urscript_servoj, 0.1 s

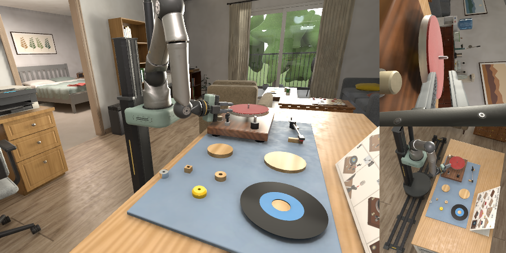R joints 40 43 3 137 91 82 -90, 439 -28 115, 64 76 -11, 7 8 99, 17. Torso joints 527. Base. Camera 668 -894 343, -42 84 -33, 90 43 -4
servoj([0.7034, 0.7503, 0.0481, 2.3901, 1.5956, 1.4280, -1.5698])
rq_move(215)
set_torso([0.527])
set_base([0.000, 0.000, 0.0000])

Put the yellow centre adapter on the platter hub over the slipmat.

servoj([0.7201, 0.7340, 0.0340, 2.3944, 1.5668, 1.4378, -1.5571])
